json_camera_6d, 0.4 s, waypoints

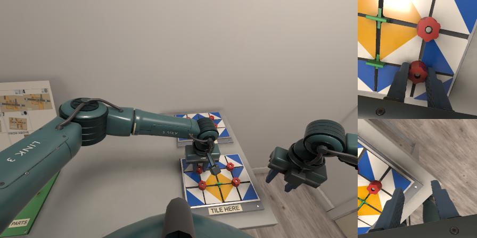R 300 192 461, -1 73 68, 86 36 -37, 42. L 77 188 582, 0 74 67, -100 5 -5, 25. Base. Head 0 42. Camera 572, 0 -74 -67
{"right": {"position": [0.300, 0.192, 0.461], "rotation": [0.516, -0.578, 0.632, 0.857, 0.356, -0.374], "gripper": 0.042}, "left": {"position": [0.077, 0.188, 0.582], "rotation": [0.067, 0.670, -0.739, -0.998, 0.046, -0.049], "gripper": 0.025}, "base": [0.000, 0.000, 0.000], "head": [-0.002, 0.741]}

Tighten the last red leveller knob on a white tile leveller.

{"right": {"position": [0.270, 0.189, 0.464], "rotation": [0.515, -0.573, 0.637, 0.857, 0.357, -0.372], "gripper": 0.042}, "left": {"position": [0.078, 0.187, 0.581], "rotation": [0.055, 0.671, -0.740, -0.998, 0.038, -0.040], "gripper": 0.042}, "base": [0.000, 0.000, 0.000], "head": [-0.017, 0.735]}
